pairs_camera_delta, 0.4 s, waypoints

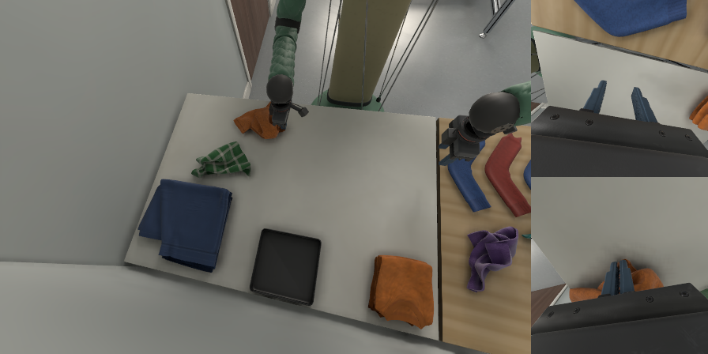R 72 -205 992, 12 35 93, -25 91 -31, 4. L 534 -69 751, 13 35 93, -21 92 -32, 45. Base. Camera 881, -13 -35 -93

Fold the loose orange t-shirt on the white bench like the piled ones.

R: position x=+69 y=+33 z=-22 rotation rx=-0.1 ry=+0.2 rz=+0.2 grip=-4 | L: position x=-1 y=+0 z=+0 rotation rx=-0.8 ry=-0.2 rz=+0.1 | base forward=+0 left=+0 turn_left=+0.0
